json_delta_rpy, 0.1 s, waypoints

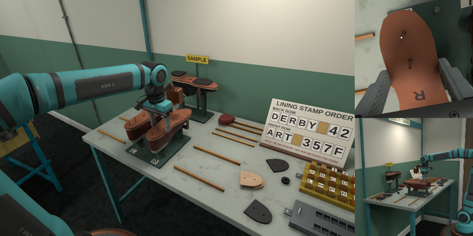R 485 -155 152, 1 0 -100, 26 97 0, 66. Camera -123 -499 611, 78 34 -52, 36 -93 -7

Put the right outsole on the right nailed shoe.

{"arm": {"position": {"x": 0.7, "y": 0.0, "z": -13.8}, "rotation": {"roll": 0.0, "pitch": 0.4, "yaw": -0.2}, "grip": 0.49}}
